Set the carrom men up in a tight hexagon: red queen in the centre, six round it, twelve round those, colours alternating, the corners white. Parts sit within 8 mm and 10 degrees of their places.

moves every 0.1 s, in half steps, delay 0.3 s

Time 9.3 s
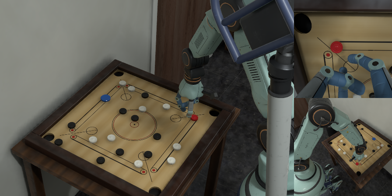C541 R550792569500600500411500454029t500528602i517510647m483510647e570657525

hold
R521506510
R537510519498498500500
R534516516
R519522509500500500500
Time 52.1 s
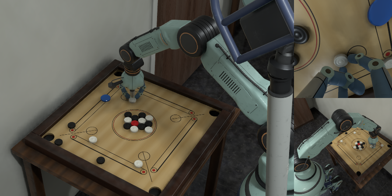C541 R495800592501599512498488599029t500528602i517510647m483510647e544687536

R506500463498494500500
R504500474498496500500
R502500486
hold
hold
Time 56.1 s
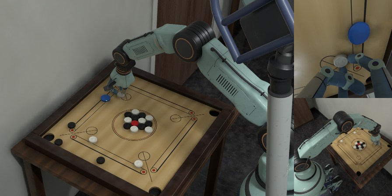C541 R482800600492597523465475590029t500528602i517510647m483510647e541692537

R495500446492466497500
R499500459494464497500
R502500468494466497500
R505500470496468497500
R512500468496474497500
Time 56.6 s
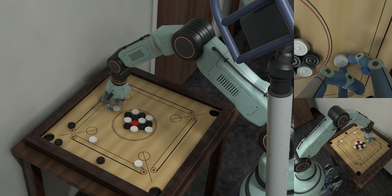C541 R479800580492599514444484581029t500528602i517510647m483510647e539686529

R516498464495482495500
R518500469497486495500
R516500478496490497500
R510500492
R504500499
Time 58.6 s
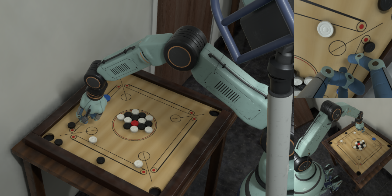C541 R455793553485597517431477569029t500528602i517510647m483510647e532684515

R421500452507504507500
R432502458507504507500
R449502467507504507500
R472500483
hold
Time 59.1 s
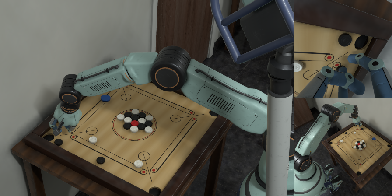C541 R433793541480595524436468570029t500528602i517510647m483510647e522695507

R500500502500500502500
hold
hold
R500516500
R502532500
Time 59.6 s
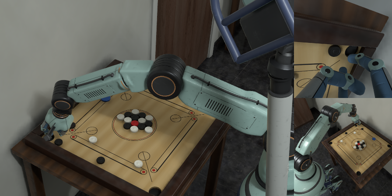C541 R428794538477594527438465570029t500528602i517510647m483510647e520700503

R502534500
R500522500
R500512498
R505506495
R516502489500494498500
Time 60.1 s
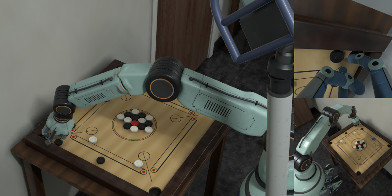C541 R428799538477594527438465570029t500528602i517510647m483510647e519703504

R529498485498486498500
R538498482496480497500
R542498481495476495500
R542498479495476493500
R544500479495474493500
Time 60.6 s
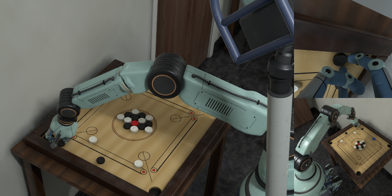C541 R432800535476594525433466566029t500528602i517510647m483510647e520699503

R547500478495470493500
R550498480495468493500
R554498483495466491500
R555500487495466491500
R558500492497466491500
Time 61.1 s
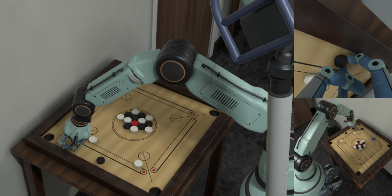C541 R444800529477596514416473547029t500528602i517510647m483510647e525688504

R558498496497466491500
R559498502498464489500
R557500508498464489500
R554500513500466490500
R553500521500466490500
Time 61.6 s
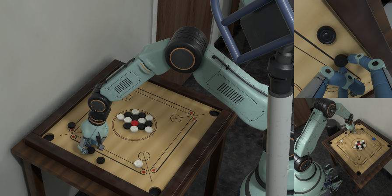C541 R460800526481598504404480519029t500528602i517510647m483510647e532679506

R550500527500466490500
R547500531501466492500
R543498536501464492500
R540498541502464490500
R535500543504466490500
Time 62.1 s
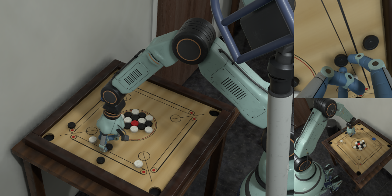C541 R475800530489599498401489487029t500528602i517510647m483510647e537674510

R531500542503466492500
R529500544503466492500
R523500543503472492500
R516500535503480494500
R510500524503486496500
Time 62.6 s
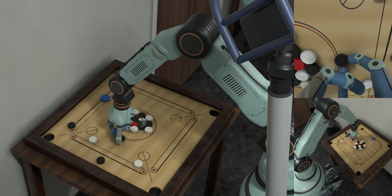C541 R485799541497600498411496455029t500528602i517510647m483510647e540673515

R506500513502492498500
hold
hold
hold
hold
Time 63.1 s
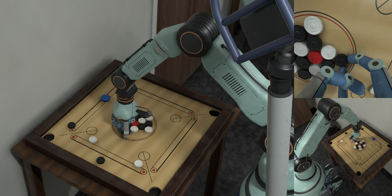C541 R489799548501600500418500442029t500528602i517510647m483510647e541674518

hold
R498486498500504500500
R494472497500508502500
R477470502497514506500
R456474507494518509500
R433486511492520511500
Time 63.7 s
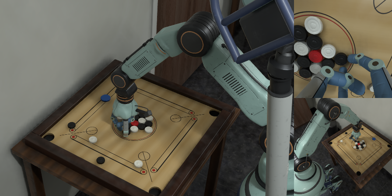C541 R489797548500600500417500444029t500528602i517510647m483510647e541674518

R416496514492522513500
R408502515493522515500
R406502514495522515500
R408502515495522515500
R408502515495522515500
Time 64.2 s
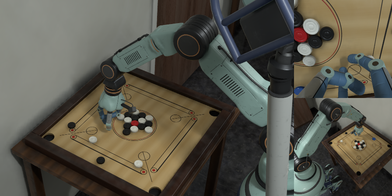C541 R472793551491599495409490460029t500528602i517510647m483510647e539677519

R406502514497520516500
R409502513497520516500
R423504509497522516500
R442502508499520516500
R467500504500514510500
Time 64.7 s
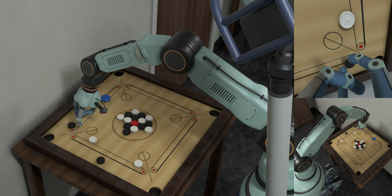C541 R447793555477597495405476480029t500528602i517510647m483510647e530692521

hold
R498500500500500502500
hold
hold
R500516500
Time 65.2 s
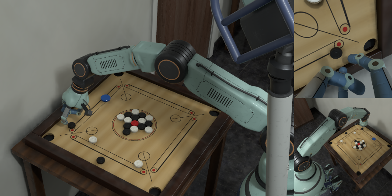C541 R436794556469595497405469491029t500528602i517510647m483510647e527700522

R500532500
R500532500
R502524500
R504512501
R506506501
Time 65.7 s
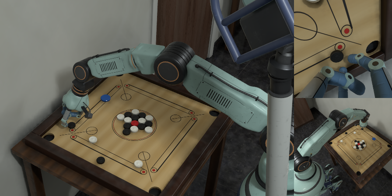C541 R436798556468595497406468491029t500528602i517510647m483510647e526702522

R518500501500496498500
R532498503501490494500
R546498502502486490500
R559500500502482488500
R571498498503476484500
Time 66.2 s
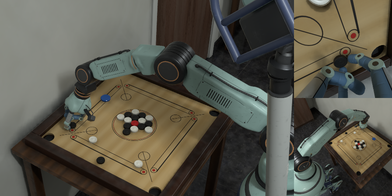C541 R439800557469595496406469489029t500528602i517510647m483510647e526702522

R582498498505472483500
R585498499507472483500
R587498501507472481500
R584498504507472481500
R576498509507474483500
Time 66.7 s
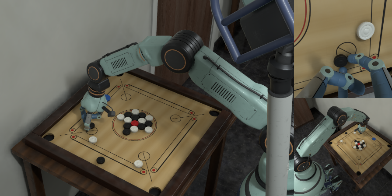C541 R458800556482598495407481469029t500528602i517510647m483510647e531692523

R563498513506478487500
R548498516506482489500
R534500516504488490500
R522500512503492494500
R511500506
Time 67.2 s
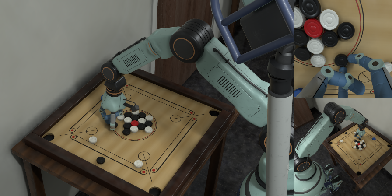C541 R478799558497600498415496447029t500528602i517510647m483510647e537683523

R504500503500498498500
hold
hold
R498486498500504500500
R495472493500506500500
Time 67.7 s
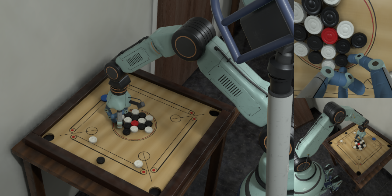C541 R483799560501600500418500442029t500528602i517510647m483510647e538681523

R481468480500506500500
R465474468
R447484452500502500500
R435494440
R430500433500502500500
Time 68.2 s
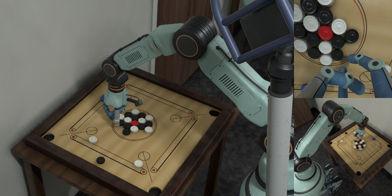C541 R480794557501600500416501445029t500528602i517510647m483510647e539679522

R432502433
R441500443500502502500
R455500458
R475500477500502500500
hold
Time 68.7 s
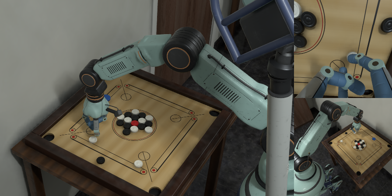C541 R462793542501600500416501446029t500528602i517510647m483510647e531684514

hold
hold
R500518500
R500532500
R500532500
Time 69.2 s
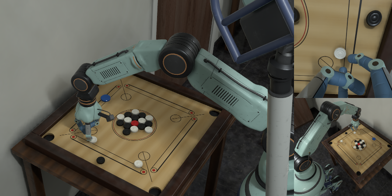C541 R458793537501600500415501447029t500528602i517510647m483510647e528687511

R500522502
R502512502
R506506503
R516502511
R529500519
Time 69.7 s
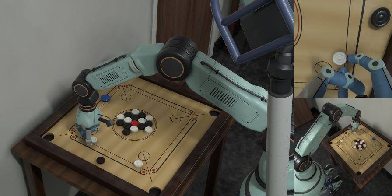C541 R458799538501600500415501447029t500528602i517510647m483510647e527690512

R542500526
R551498531
R560500539
R562500539
R559500537
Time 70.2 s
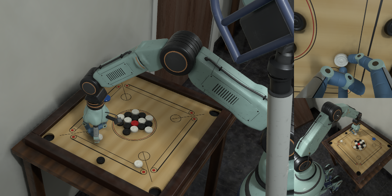C541 R465799542501600500415501447029t500528602i517510647m483510647e529687514

R547500531
R535500522
R524500514
hold
R502500502
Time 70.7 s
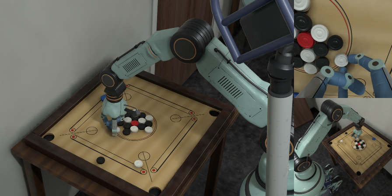C541 R480799551500600500415500447029t500528602i517510647m483510647e537680519

hold
hold
R498486500500496500500
R495472495500492502500
R490468478497486506500
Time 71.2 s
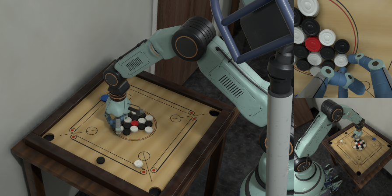C541 R482799552501600500415501447029t500528602i517510647m483510647e538679520

R487474459493480507500
R480484438492478509500
R473496420490478508500
R469500411490476510500
R471502412490478510500
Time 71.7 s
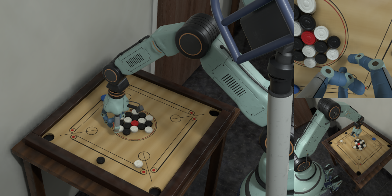C541 R480793546497600497422496437029t500528602i517510647m483510647e540675517

R471502412490478508500
R472502416488478508500
R474502428488476508500
R481502446489478506500
R489500470493486505500
